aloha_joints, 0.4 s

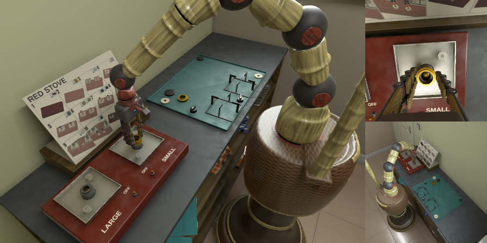R joints -17 25 26 82 0 46 32, 631 186 122, 0 0 -100, -26 -97 0, 45. Torso joints 257. Base. Camera 234 768 816, 24 -70 -67, -95 -31 -2
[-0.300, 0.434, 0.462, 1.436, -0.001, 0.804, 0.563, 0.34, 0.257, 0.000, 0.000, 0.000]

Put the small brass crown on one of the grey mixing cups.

[-0.300, 0.434, 0.462, 1.436, -0.002, 0.804, 0.564, 0.43, 0.257, 0.000, 0.000, 0.000]
